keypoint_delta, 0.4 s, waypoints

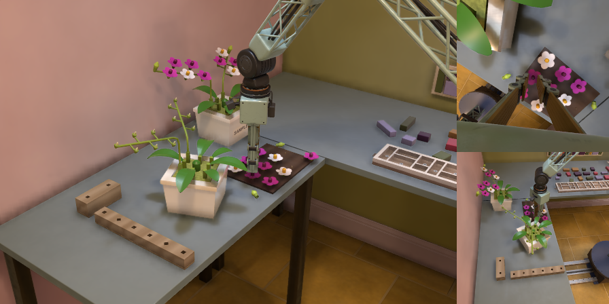R 84 861 1480, 0 100 0, 11 0 99, 25. Camera 921, 0 49 87, 100 -1 0

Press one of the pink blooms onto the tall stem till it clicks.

R500518500500500500500500500
